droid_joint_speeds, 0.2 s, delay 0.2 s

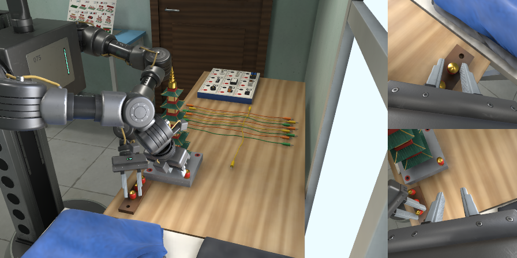R joints 104 31 -114 78 -48 30 -114, 646 -187 154, 9 49 -87, 99 -16 1, 33. L joints 83 -4 -107 90 -34 -27 -69, 501 -193 33, 32 -59 -74, -88 -47 0, 33. Torso joints 648. Base. Camera 923 -934 762, -25 83 -51, 96 29 1

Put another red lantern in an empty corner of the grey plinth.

[0.00, 0.00, 0.00, 0.00, 0.00, 0.00, 0.00, 0.70, 0.00, 0.00, 0.00, 0.00, 0.00, 0.00, 0.00, 1.00, 0.000, 0.000, 0.000, 0.00]
